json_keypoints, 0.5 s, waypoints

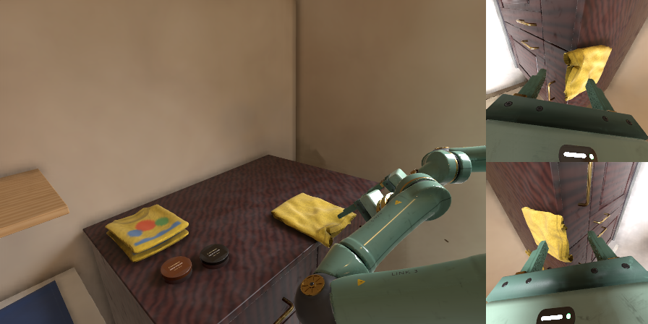R 431 -70 63, 67 13 -73, -72 -13 -68, 77. L 431 69 63, 67 -13 -73, 72 -13 68, 77. Base. Camera 174 669 487, 69 -64 -35, -69 -72 -6
{"right": {"points": [350.1, -86.2, 150.7, 465.4, -63.8, 96.5, 396.0, -76.9, 30.1]}, "left": {"points": [350.9, 84.5, 150.7, 466.3, 62.5, 96.3, 396.5, 74.8, 29.9]}, "base": [0.0, 0.0, 0.000]}

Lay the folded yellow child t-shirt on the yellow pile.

{"right": {"points": [346.1, -96.7, 77.2, 470.7, -66.1, 60.0, 424.1, -77.5, -24.2]}, "left": {"points": [347.2, 95.1, 77.0, 471.8, 64.6, 60.3, 425.4, 75.6, -24.3]}, "base": [-0.1, 0.0, 0.000]}
